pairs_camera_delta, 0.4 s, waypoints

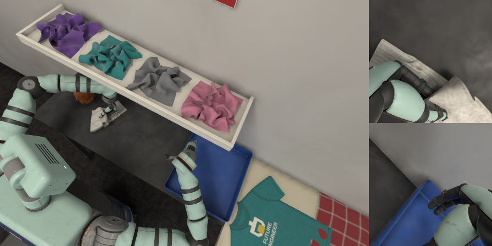R 19 132 917, -8 38 92, 47 -80 37, 68, tips 12 -1 105, 18 79 105, 3 79 105. L -418 -33 1022, -72 65 25, -39 -8 -92, 6, tips 12 -26 106, 18 -44 106, 3 -44 106. Base. Camera 1776, 12 -45 -89

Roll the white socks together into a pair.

R: position x=+0 y=+0 z=+0 rotation rx=+0.0 ry=+0.0 rz=+0.0 thumb thumb_x=+0 thumb_y=+0 thumb_z=+0 index index_x=+0 index_y=+0 index_z=+0 middle middle_x=+0 middle_y=+0 middle_z=+0 | L: position x=+6 y=-5 z=+2 rotation rx=+1.9 ry=+1.5 rz=-1.6 grip=+1 thumb thumb_x=+1 thumb_y=-3 thumb_z=-2 index index_x=+0 index_y=-10 index_z=+0 middle middle_x=+1 middle_y=-7 middle_z=-1 | base forward=+0 left=+0 turn_left=+0.0
